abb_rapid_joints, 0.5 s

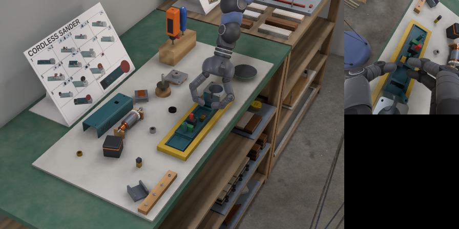R joints 64 63 -99 120 -35 -13 126, 586 -191 82, 18 51 -84, 97 4 23, 23, tips 0 -23 159, 15 22 160, -15 22 160. Torso joints 927. Base. Camera 438 1167 1158, 15 -76 -63, -98 -19 0
MoveAbsJ [64.1,62.5,-99.5,119.7,-34.5,-12.9,125.6], vmax, fine, tool0;
g_MoveTo 22.8;
Set_thumb [0.0,-23.4,158.8];
Set_index [15.2,22.1,159.8];
Set_middle [-15.2,21.8,159.7];
Set_torso [927.3];
Set_base [0.0,0.0,0.0];

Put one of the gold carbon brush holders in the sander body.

MoveAbsJ [63.3,61.7,-99.5,119.0,-33.9,-13.5,125.7], vmax, fine, tool0;
g_MoveTo 23.2;
Set_thumb [0.0,-23.6,159.0];
Set_index [15.2,22.4,159.9];
Set_middle [-15.2,22.1,159.9];
